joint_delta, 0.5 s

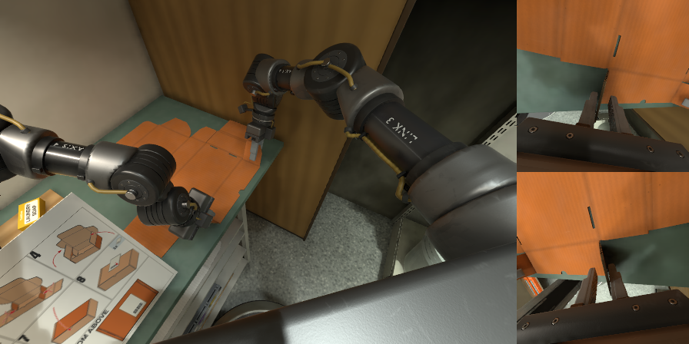R joints 89 1 -130 41 -61 51 -91, 616 -124 817, -28 25 -93, 69 -62 -38, 20. L joints 87 15 -111 125 -63 -34 62, 421 54 817, 27 -25 -93, 69 -62 37, 20. Torso joints 701. Base. Camera 123 -16 1388, 59 -14 -80, -23 -97 0

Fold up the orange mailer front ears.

R495503503501505491500480 L493500498498503492495482 B500500500
